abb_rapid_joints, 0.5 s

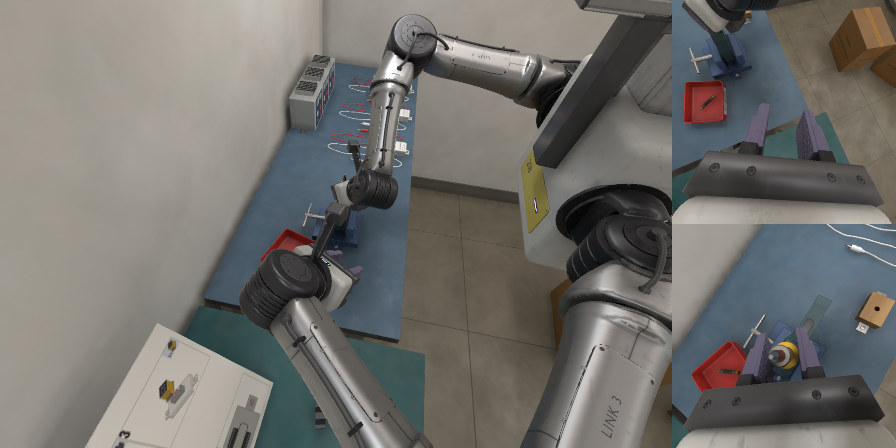R joints 101 -4 -120 100 71 -99 -31, 490 5 169, 52 -53 -67, -71 -70 0, 30. L joints 82 72 -81 109 136 -83 100, 411 295 279, -31 -68 -67, -91 41 0, 36. Torso joints 338. Base. Camera 361 558 735, 16 -61 -78, -96 -29 3
T_ROB_R: MoveAbsJ [101.3,-3.6,-120.1,99.6,71.0,-98.8,-31.0], vmax, fine, tool0;
T_ROB_R: g_MoveTo 30.4;
T_ROB_L: MoveAbsJ [82.3,72.0,-80.8,108.9,135.5,-82.6,100.0], vmax, fine, tool0;
T_ROB_L: g_MoveTo 35.6;
Set_torso [337.6];
Set_base [0.0,0.0,0.0];

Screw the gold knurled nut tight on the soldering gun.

T_ROB_R: MoveAbsJ [96.7,-9.4,-120.4,70.6,106.6,-110.8,-1.9], vmax, fine, tool0;
T_ROB_R: g_MoveTo 0.0;
T_ROB_L: MoveAbsJ [82.3,72.0,-80.8,109.0,135.6,-82.6,100.1], vmax, fine, tool0;
